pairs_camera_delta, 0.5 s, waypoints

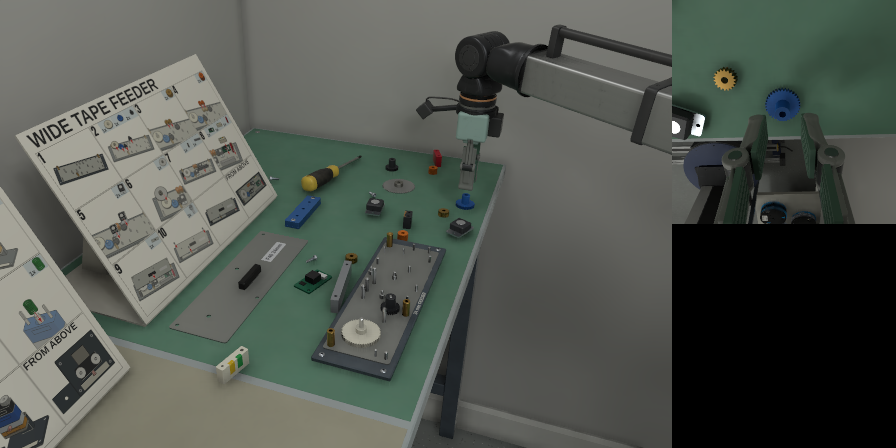R 245 -86 1157, 0 87 50, 35 -46 81, 27. Base. Camera 561, 0 -87 -50

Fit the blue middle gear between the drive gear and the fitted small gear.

position x=-1 y=+32 z=+16 rotation rx=+0.0 ry=+0.3 rz=-0.4
